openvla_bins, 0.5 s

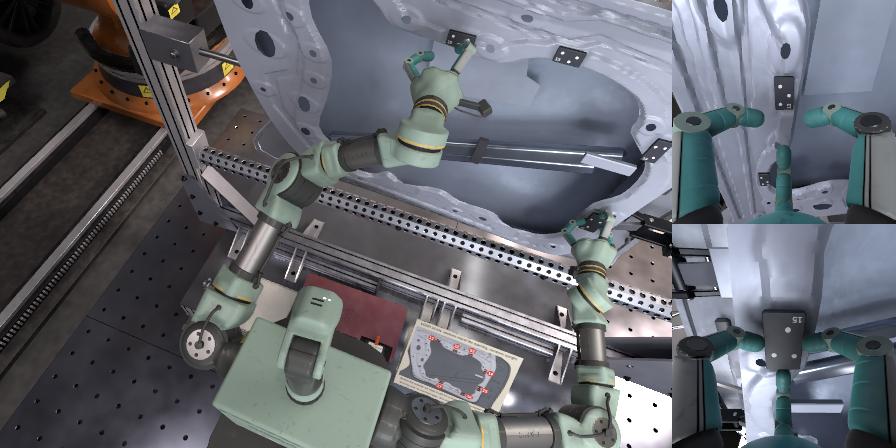R 669 -12 1081, 38 -77 51, -78 -56 -27, 44, tips 0 -31 132, 26 15 132, -26 14 132. L 214 -320 809, 33 -79 52, 44 61 66, 47, tips 0 32 133, 28 -16 133, -27 -16 132. Base. Camera 2155, 4 -53 -85

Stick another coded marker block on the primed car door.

129 127 128 126 127 129 52 128 128 128 128 128 128 128 128 128 128 128 128 128 128 128 84 128 128 128 128 128 128 128 128 128 128 128 128
